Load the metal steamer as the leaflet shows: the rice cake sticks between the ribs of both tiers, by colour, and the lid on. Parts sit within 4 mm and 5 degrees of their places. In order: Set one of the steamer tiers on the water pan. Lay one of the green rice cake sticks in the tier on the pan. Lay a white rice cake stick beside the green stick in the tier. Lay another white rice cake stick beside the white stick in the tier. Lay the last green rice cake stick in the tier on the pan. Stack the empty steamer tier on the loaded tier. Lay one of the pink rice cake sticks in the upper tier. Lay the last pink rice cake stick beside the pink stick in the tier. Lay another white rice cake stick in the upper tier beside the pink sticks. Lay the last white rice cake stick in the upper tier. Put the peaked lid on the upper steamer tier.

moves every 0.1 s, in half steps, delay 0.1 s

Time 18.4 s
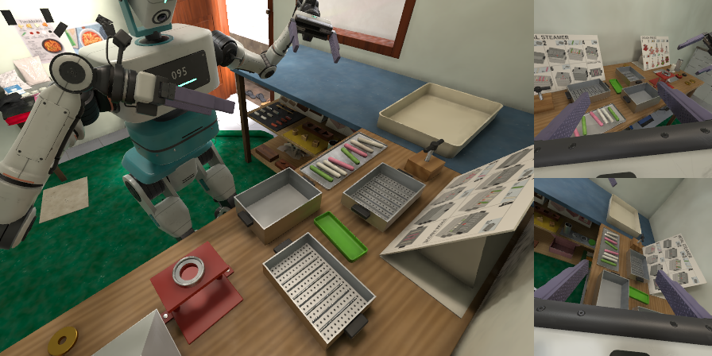C543 R472573386583545532552458426128e376593324 L536571463502530405405470489128e494610549

hold
B500500494
B500500480
L500500498 B500500467
B500500463
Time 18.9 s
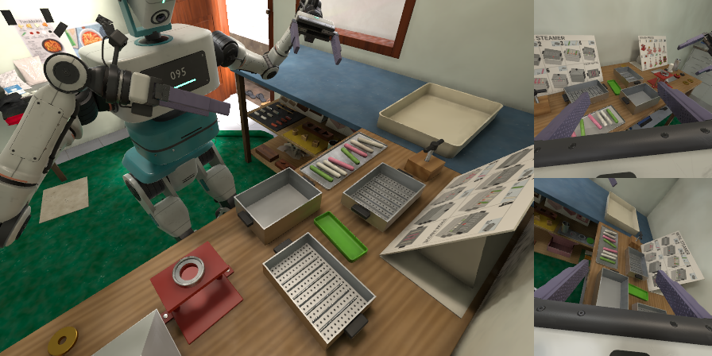C543 R468573382585545528548458423128e369593326 L537571456497530405405470494128e499610545

B500500472
R500500500
L500500502
hold
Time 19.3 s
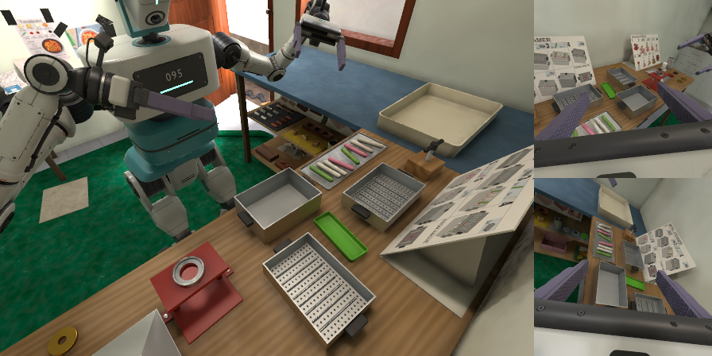C543 R464573380586545523544457421128e363593328 L537571450492530405405470499128e504610540

hold
R500500500
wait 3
L500502498
L501506494500500502500
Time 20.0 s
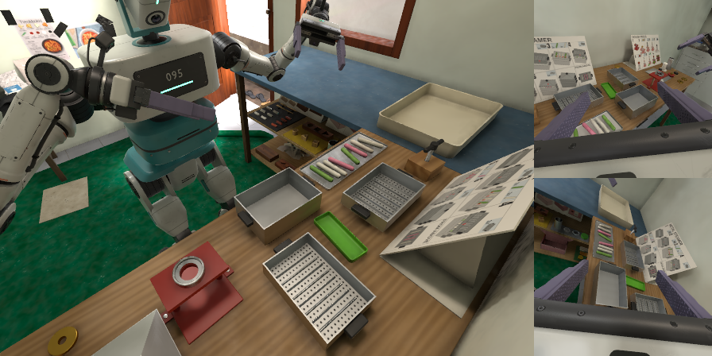C543 R464573380586545523544457421128e363593328 L537571450492530405405470498128e503610540

L500510488503500504500e507504493
L501516482505500505500e511508486
L499520476505500507500e511508484
L498524470506500509500e513508481
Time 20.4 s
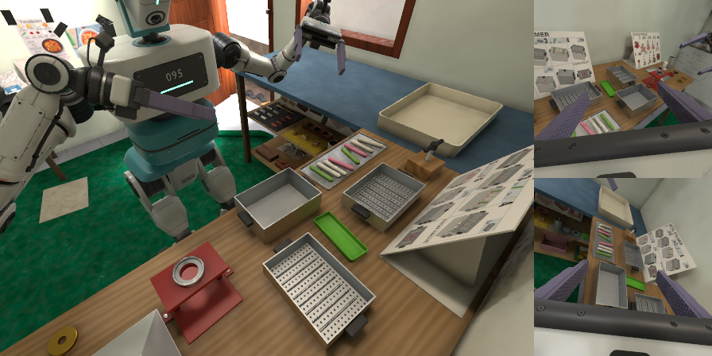C543 R464573380586545523544458421128e363593328 L536575446491532406406466498128e505611538

L497528466508502509500e516510479
L496532460508502509500e519510474
L493534452510500508500e521512470
L488534449512500508500e522510467
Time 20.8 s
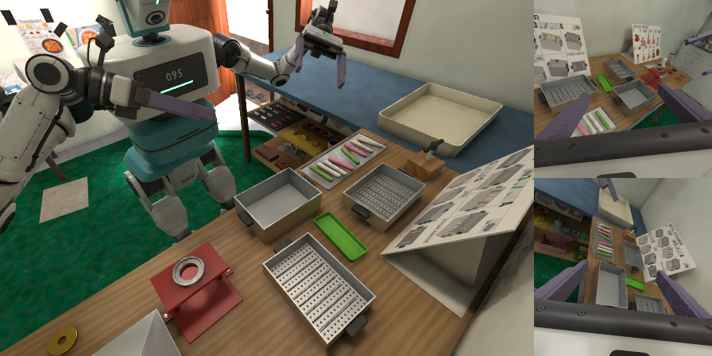C543 R464573380586545523544457421128e363593328 L535582437487538408408460496128e509614532

L485534446512502508500e524508465
L483536442514502508500e527506460
L478536441515502505500e529506458
L474536440515502503500e528504456
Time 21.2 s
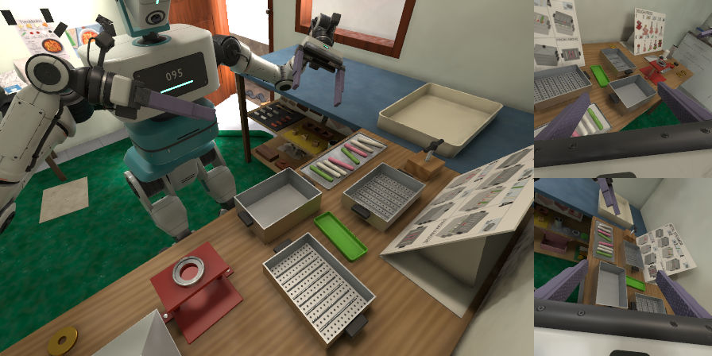C543 R464573380586545523544457421128e363593328 L531590424484547413411456493128e515615523

L470534439516502501500e530500454
L468532441516500497500e529496452
L467530443515500495500e529492452
L465528446517500493500e529488450
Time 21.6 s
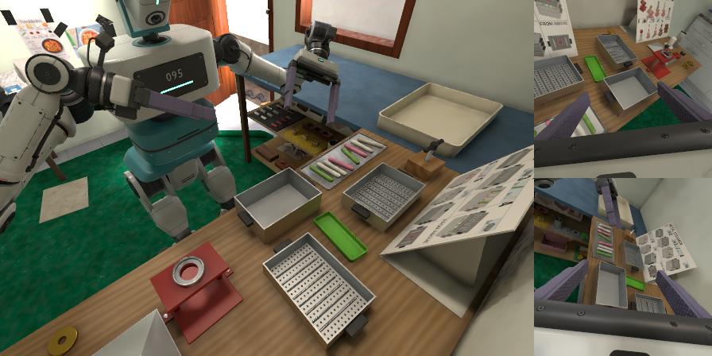C543 R464573380586546523544457421128e363593328 L524597410483558420410458488128e522614513

L465526448517500491500e529484450
L466522452514498489500e528480454
L469520457511498486500e524480457
L472518463511498484500e522478457
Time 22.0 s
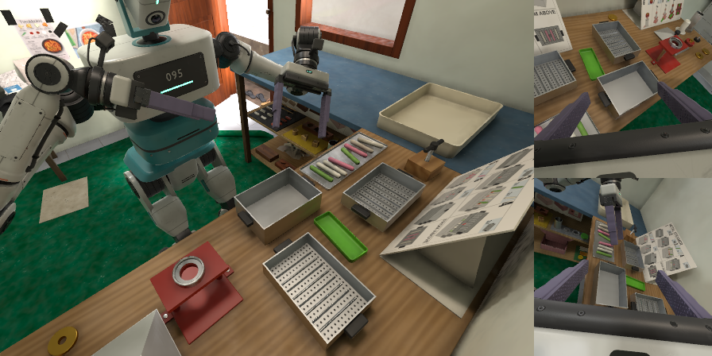C543 R464573380586545523544457421128e363593328 L517602400490568428407468483128e528609502

L476516468509498484500e521474461
L480512471507496484500e520470466
L483510475507496484500e518470466
L486510478505496485500e515468471
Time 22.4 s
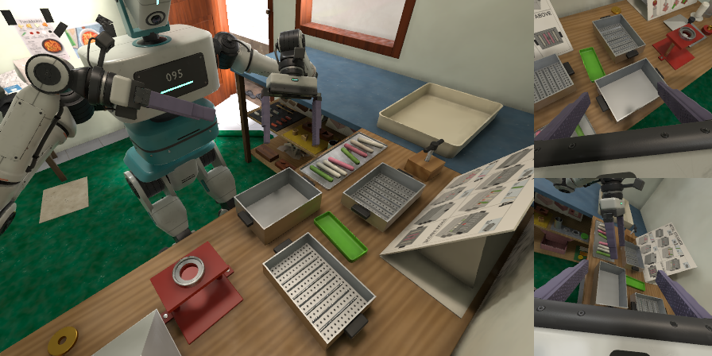C543 R464573380586545523544458421128e363593328 L512605393501574433404482478128e533603493

L488508482505496485500e514472475
L491506485503498485500e510474478
L493504487501498485500e509476482
L494502491502498487500e510478486
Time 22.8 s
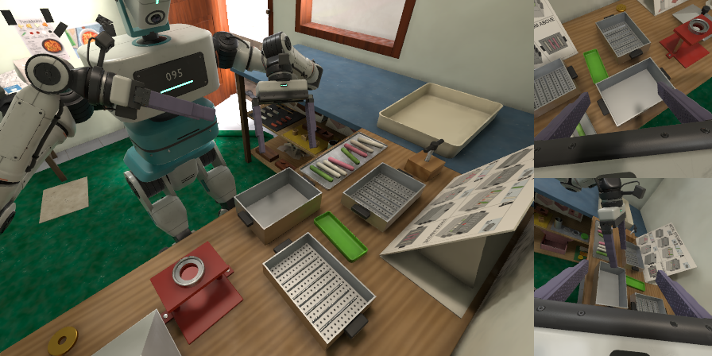C543 R464573380586545523544457421128e363593328 L510607389512575435403494475128e535597488

L497502493500498492500e506480489
L499502494501498494500e504486491
L500500498501498496500e503492493
Le502496498
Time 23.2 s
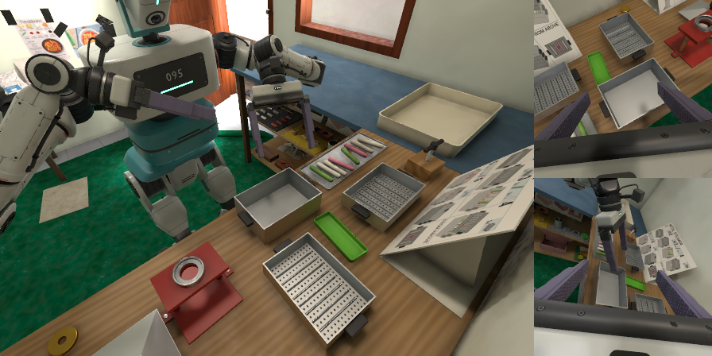C543 R464573380586545523544458421128e363593328 L510607388517575436404500474128e536593485

L498500500500500498500
hold
L500500498
hold
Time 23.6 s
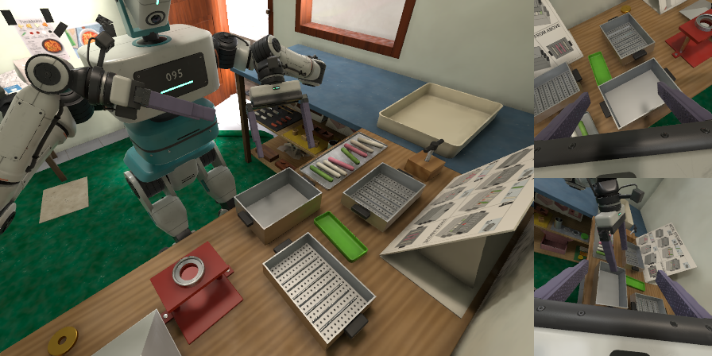C543 R464573380586545523544457421128e363593328 L510607388518574435404500474128e537593485

R500500498500502500460 L500502498500502500460
R497502484502508502460 L500504490500508500460
R494504469507514503460 L500508480500516500460
R491508451509522506500 L500512467500524502460
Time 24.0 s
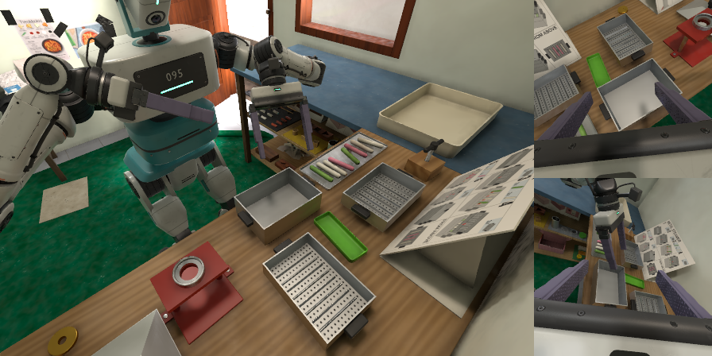C543 R464574376587546520540460418127e360592329 L510608386514574435402500480096e536594485

R486510439512528508460 L500514459500530500460
R485510434514532508460 L500514455498534500460
R483510432512534508465 L499514453498536500460
R483510434512534508500 L499516453500536500469
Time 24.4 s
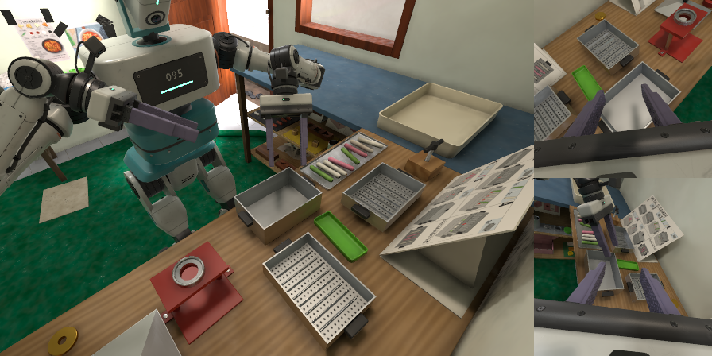C543 R460576362587550504521470407052e352590330 L510611376496574433400500505048e536596483

R481510434514532508500 L500518455500536500500
R479510435514532508500 L500516455498534500500
R476512437512534508500 L500516455498534500500
R474512440512534508500 L501516455500536498500
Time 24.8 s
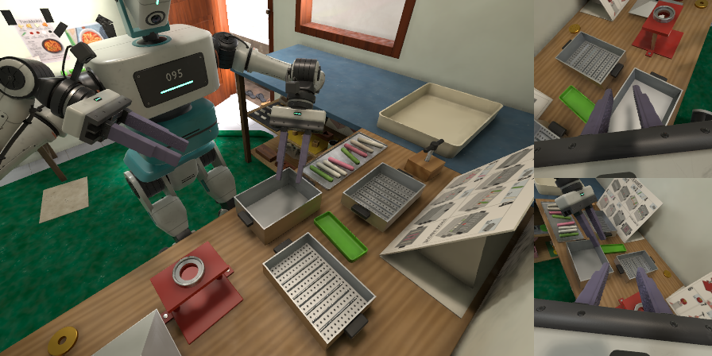C543 R456578348582555488498481402052e346587332 L509615366478574437405499532038e534598476

R472510440512534508500 L501518455500536498500
R469510443512532508500 L501520455500534500500
R465512446512532508500 L501524455500534500500
R463512448514534508500 L501524455498534498500
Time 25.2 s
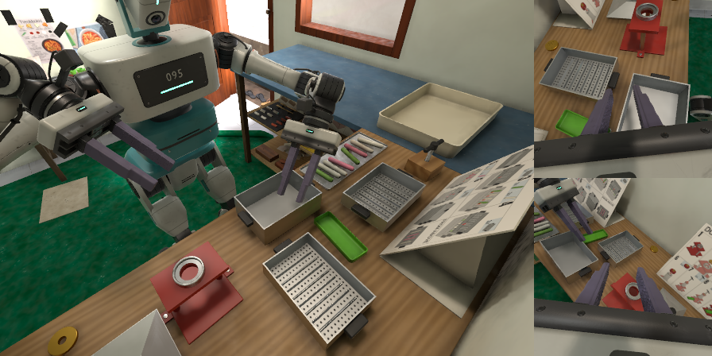C543 R449581335574562473474489404052e342584333 L510620356461574445418499557038e531597462

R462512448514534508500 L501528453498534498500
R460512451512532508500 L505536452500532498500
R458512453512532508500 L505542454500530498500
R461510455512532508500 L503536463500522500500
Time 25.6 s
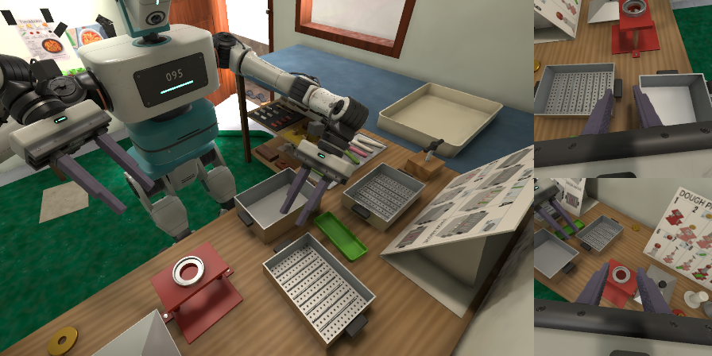C543 R440583324562569463451497413052e339582334 L510627345449574457435499576038e524594445

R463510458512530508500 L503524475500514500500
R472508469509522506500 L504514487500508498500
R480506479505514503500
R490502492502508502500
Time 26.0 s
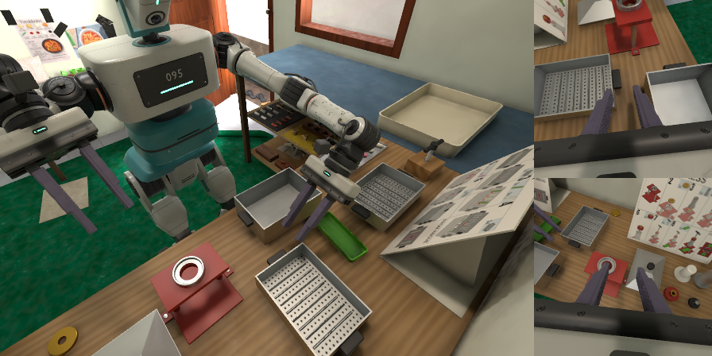C543 R433585317552574458437500422052e339581334 L510631342445574461441499581038e519591438

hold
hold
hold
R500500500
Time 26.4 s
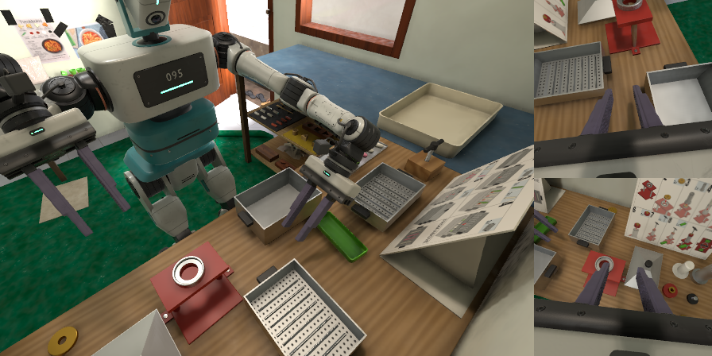C543 R433585317551574457436500423052e340581334 L510631342446574461441500581038e520591438

hold
B501500499
B505500490
B510500477
B513500470
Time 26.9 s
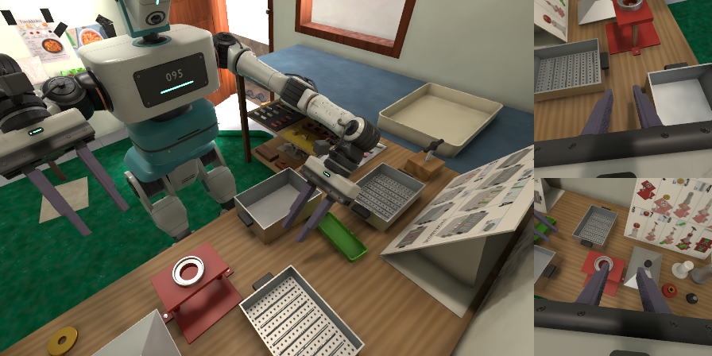C543 R431585315550574456434500425052e337581334 L509631339445574461442500582038e521591433

B511500477
R500500500
hold
hold
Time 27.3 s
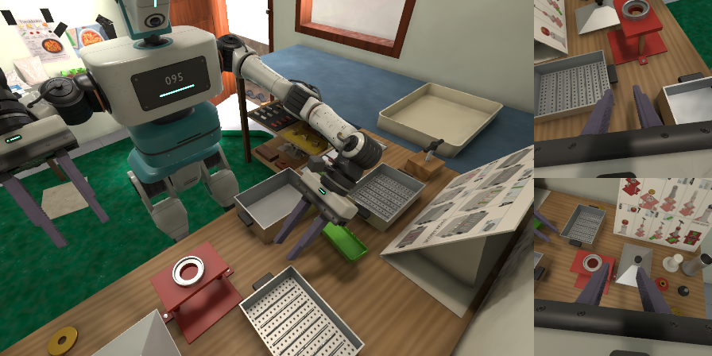C543 R426585311548574454430500428052e334581336 L505631331443574465447499585038e522591426

hold
hold
hold
L486500482500498500500
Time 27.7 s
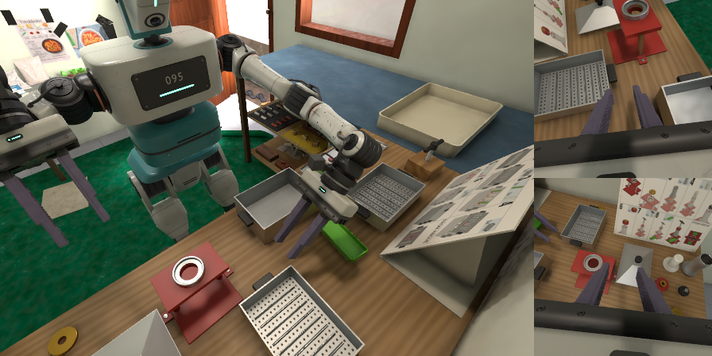C543 R426585312548574454430500428052e334581336 L505631331443574465447500585038e522591426

L471502465500494500500
L458504449500492500500
L452506442500490500500
L455516446500490498500
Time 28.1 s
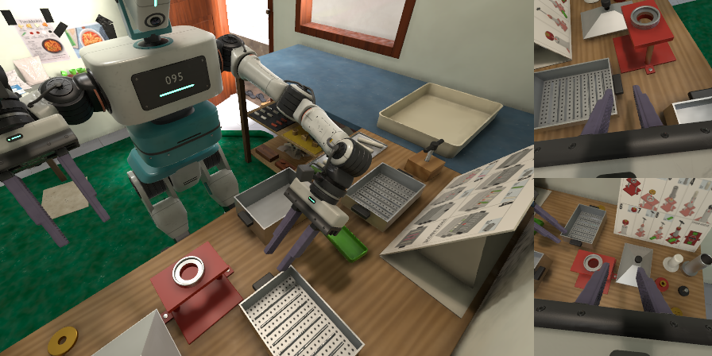C543 R426585312548574454430500428052e334581335 L497632321445574462442499582038e514589419

L465530456500492498500
L481540473
L492544489
L500540498
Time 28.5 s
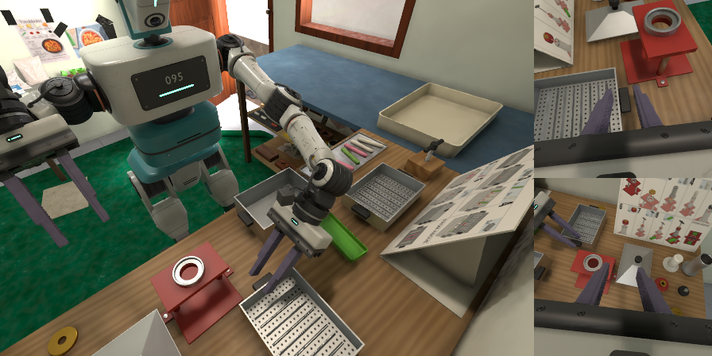C543 R426585312548574454430500428052e334581335 L492640315447574460439499580038e507589414

L500534500
L500520498
hold
hold
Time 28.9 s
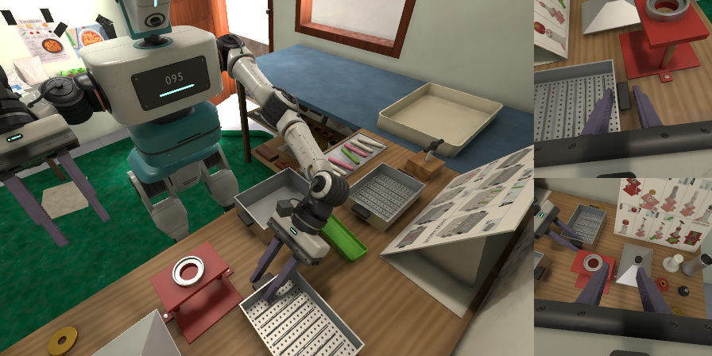C543 R426585312548574454430500428052e334581335 L491645315447574460439500580038e505590414

L500498500500498500462
hold
L500502502500500500500
hold
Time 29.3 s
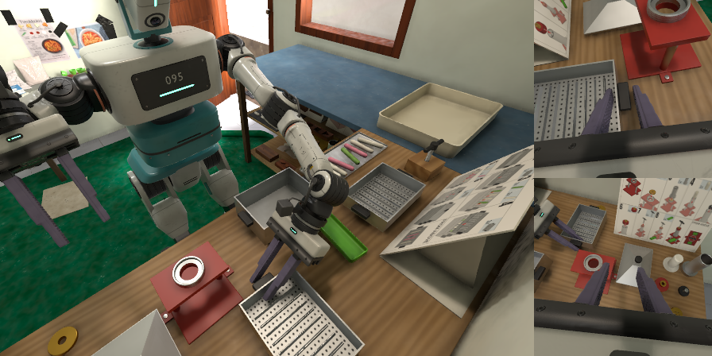C543 R426585312548574454430500428052e334581336 L491645315447574459439500579023e506591414

hold
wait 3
L500476500
L500450500
L500432502498492500500
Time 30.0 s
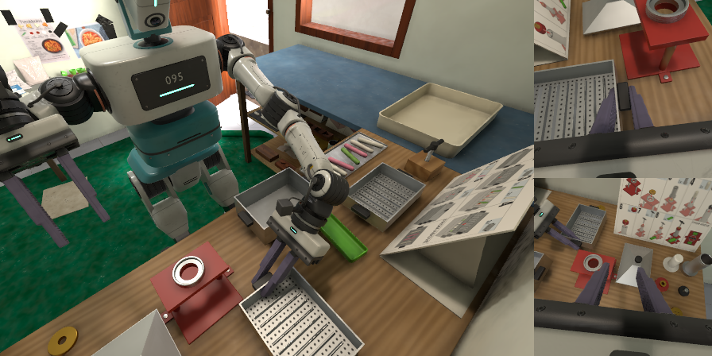C543 R426585311548574454430500428052e334581336 L491642315447574460439499579023e507589414

L498426511498484498500
L498432519498478498500
L492440524498472500500
L490450531498468502500
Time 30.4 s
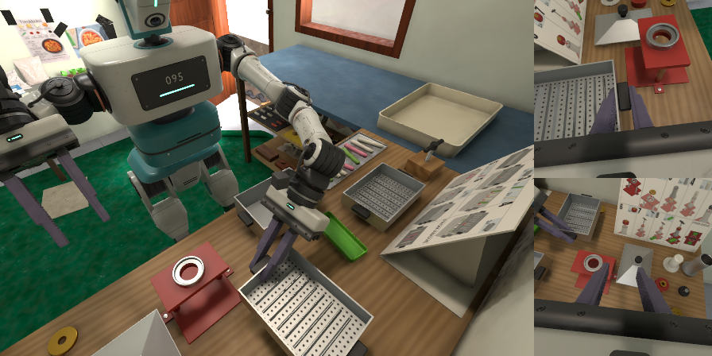C543 R426585312548574454431500428052e334581336 L491627318454575452428500569023e520591425

L490462532498466500500e538518550
L490474532498466500500e528516541
L490480531498466500500
L490488532498466500500
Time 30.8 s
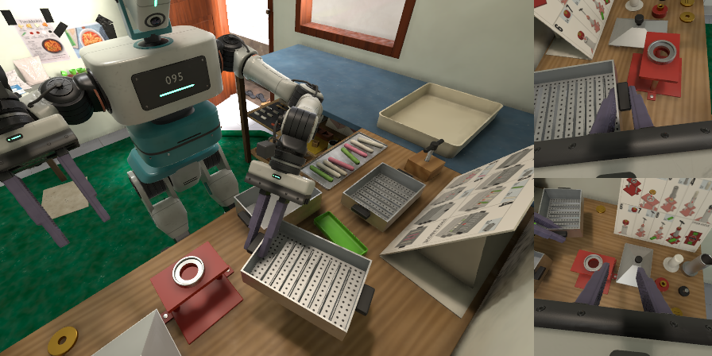C543 R426585311548574454430500428052e334580336 L489620325469575441411500546022e528594435

L490492532500466500500
L492496532500464500500
L494498532500464500500
L494500534500466500500
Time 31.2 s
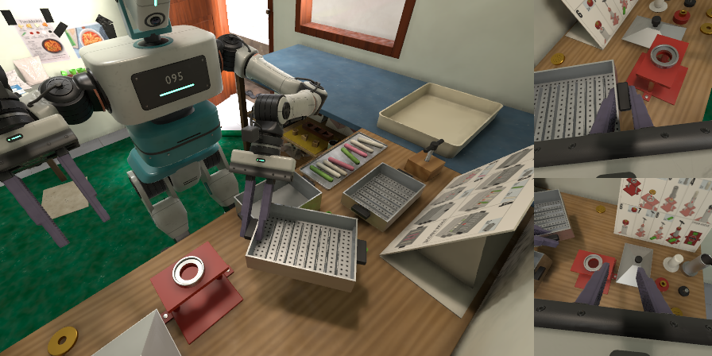C543 R426585311548574454430500428052e334580336 L488618332487574434402500519022e530595439

L492502534500466500500
L493502536500464500500
L493500536500464498500
L493500536502464498500
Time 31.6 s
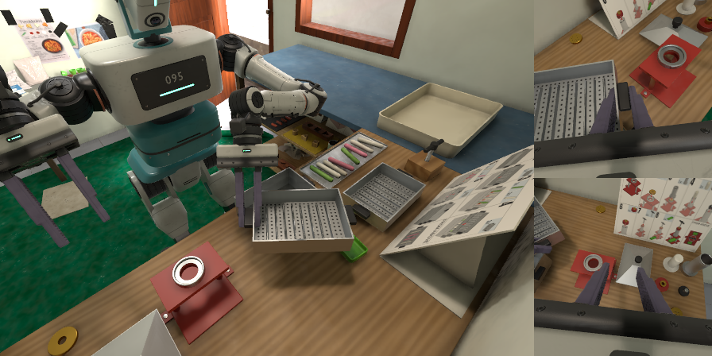C543 R426585312548574454430500428052e334580336 L486619340505574433400499491022e529596437

L493502536502464498500
L493502536502466498500e483494473
L493500538500466500500e489476474
L493502538502464500500e490456467
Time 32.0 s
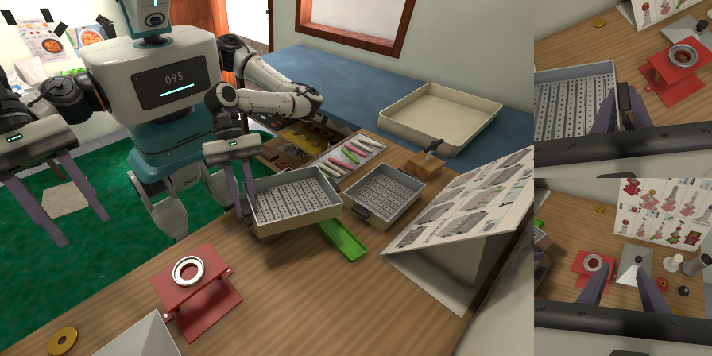C543 R426585312548574454430500428052e334581336 L485619348523574437407499464022e525595432

L493504536502466498500e485458466
L495506529502472498500e485470472
L498512521502482498500e488480482
L498512513502490498500e494492491
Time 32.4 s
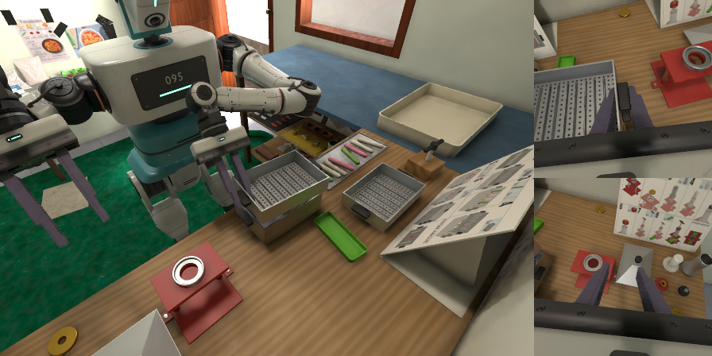C543 R426585312548574454430500428052e334581336 L483620355538574445418498442022e523588426

L499506506e497500496
Le500498498
hold
hold
